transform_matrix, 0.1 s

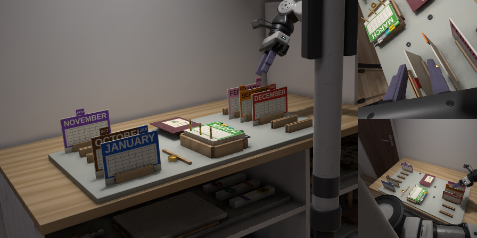R 746 40 181, -28 56 -78, 95 7 -29, 33. Base. Camera -604 544 418, 95 -16 -26, -18 -98 -8
matrix: 0.110 0.953 -0.281 0.746 0.822 0.072 0.564 0.040 0.558 -0.293 -0.776 0.181; gripper: 0.033
base: 0.000 0.000 0.000

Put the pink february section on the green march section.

matrix: -0.053 0.969 -0.240 0.779 0.856 0.168 0.490 0.027 0.515 -0.180 -0.838 0.180
